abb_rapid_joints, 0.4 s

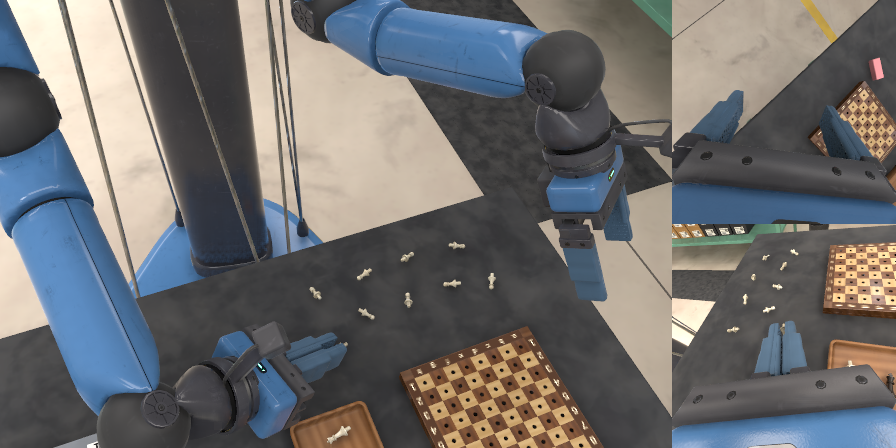R joints -21 24 53 60 -91 75, 435 131 39, -44 76 -49, 87 50 0, 6. L joints 36 -12 122 0 -79 -165, 397 444 90, 42 30 -86, 74 -65 13, 94. Torso joints 704. Camera 760 85 696, -60 10 -79, 16 99 0
T_ROB_R: MoveAbsJ [-21.5,24.4,53.0,59.9,-91.1,74.6], vmax, fine, tool0;
T_ROB_R: g_MoveTo 6.0;
T_ROB_L: MoveAbsJ [35.7,-11.5,121.9,-0.1,-79.1,-164.9], vmax, fine, tool0;
T_ROB_L: g_MoveTo 94.0;
Set_torso [704.4];

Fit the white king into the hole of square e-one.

T_ROB_R: MoveAbsJ [-21.5,23.6,56.4,60.1,-92.5,76.9], vmax, fine, tool0;
T_ROB_R: g_MoveTo 5.0;
